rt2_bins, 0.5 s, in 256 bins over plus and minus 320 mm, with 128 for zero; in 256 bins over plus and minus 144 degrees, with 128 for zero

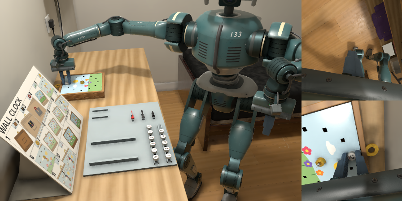R 317 -714 50, 0 0 -100, 59 -81 0, 18. L 421 260 148, -1 0 -100, -8 -100 0, 0. Base. Camera 1197 287 690, -74 -43 -52, -48 87 -3

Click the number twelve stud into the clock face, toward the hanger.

0 128 128 128 128 128 128 178 128 128 128 128 128 128 255 128 128 128
